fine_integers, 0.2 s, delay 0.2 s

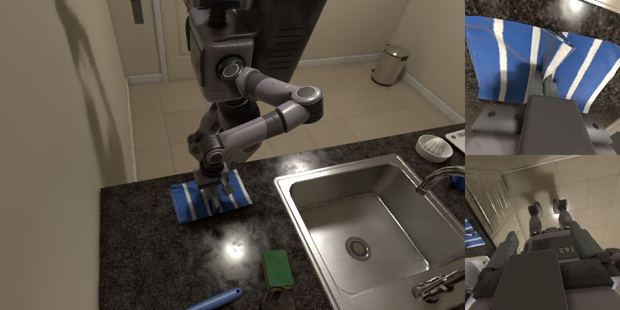R 340 22 1274, 0 0 -100, 0 -100 0, 94. L 213 554 925, 1 0 -100, -100 -8 -1, 6. Camera 346 1049 1677, -24 -63 -74, -96 28 7
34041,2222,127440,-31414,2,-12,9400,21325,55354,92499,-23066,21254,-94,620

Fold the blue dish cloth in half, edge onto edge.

34064,2259,127442,-31417,2,-8,9400,22117,55292,97818,-22824,21414,-212,410
